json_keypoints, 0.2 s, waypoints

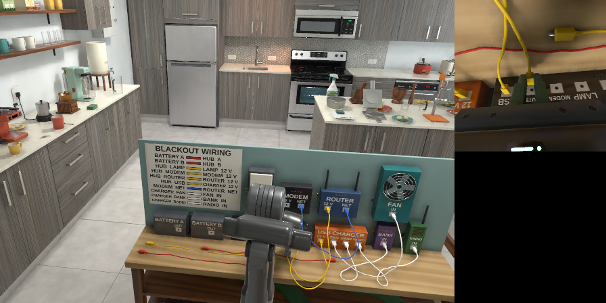R 515 -117 51, 53 0 -85, 0 100 0, 12. Base. Camera -682 6 983, 91 10 -40, 12 -99 2
{"arm": {"points": [451.5, -117.4, 153.0, 514.9, -133.4, 51.1, 514.9, -101.5, 51.1]}, "base": [0.0, 0.0, 0.000]}

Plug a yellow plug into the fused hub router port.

{"arm": {"points": [466.6, -117.4, 153.7, 530.0, -127.5, 51.8, 530.0, -107.5, 51.8]}, "base": [0.1, 0.0, 0.000]}
